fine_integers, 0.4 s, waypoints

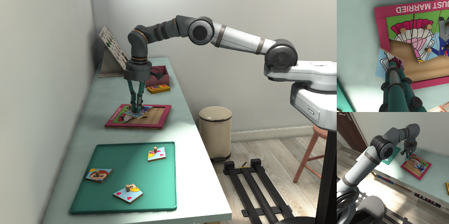R 721 -245 86, 12 -7 -99, 34 -93 10, 11. Base. Camera 689 1094 614, -7 -92 -38, -99 9 -5
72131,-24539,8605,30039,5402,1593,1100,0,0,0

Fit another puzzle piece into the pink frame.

71701,-28795,6677,28545,10128,2265,0,-1,3,1
